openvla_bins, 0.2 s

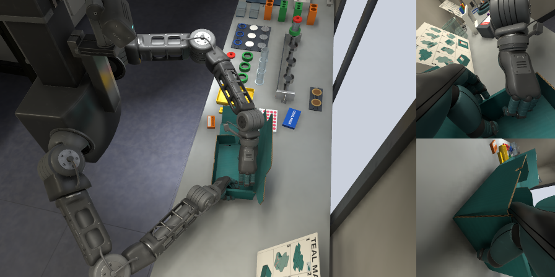R 94 222 1261, 60 52 60, 14 -81 56, 5, tips 15 37 124, 21 57 124, 5 57 124, -12 55 121. L 128 137 1194, 2 58 81, 4 -81 58, 43, tips 15 -18 124, 21 -75 125, 4 -76 126, -13 -76 122. Base. Camera 1178, -2 -58 -81

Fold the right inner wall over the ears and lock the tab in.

128 129 130 125 128 128 1 129 137 123 128 122 125 128 126 127 128 127 128 128 128 128 128 128 128 115 128 128 128 128 128 128 128 128 128 128 128 128 128 128 128
